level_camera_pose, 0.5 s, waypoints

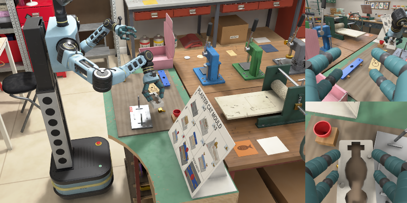R -8 938 1408, 23 77 -59, -93 0 -37, 44, tips 19 -30 131, 19 30 131, -19 34 131, -19 -34 131. L -156 806 1941, 71 7 -70, -70 -3 -71, 42, tips 19 29 131, 19 -29 131, -19 -29 131, -19 29 131. Base. Camera 1903, -1 57 82, 100 2 0
R498735602523577441407500463044t500500500i500500500m500500500r500500500 L461701735571507430430497429042t500500500i500500500m500500500r500500500 B500500500

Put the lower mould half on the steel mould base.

R498734602523578441407500463044m500468490r500532491 Lt500500499 B500477500
